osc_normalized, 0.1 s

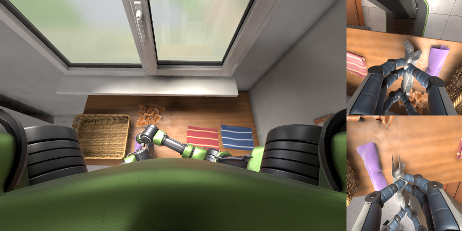R 233 164 157, -5 -12 -99, 0 -99 12, 0, tips 0 -8 144, 12 8 145, -12 5 147. L 137 166 158, 7 -23 -97, 0 97 -23, 0, tips 0 12 145, 12 -7 146, -12 -2 147. Base. Head 0 69. Camera 87 2 1054, 36 0 -93, 0 -100 0

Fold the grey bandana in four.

[0.000, -0.033, -0.007, 0.000, 0.000, 0.000, 1.00, 0.000, 0.000, 0.000, 0.000, 0.000, 0.000, 0.000, 0.000, 0.000, -0.001, -0.031, -0.010, 0.000, 0.000, 0.000, 1.00, 0.000, 0.000, 0.000, 0.000, 0.000, 0.000, 0.000, 0.000, 0.000, 0.000, 0.000, 0.000, 0.000, 0.000]
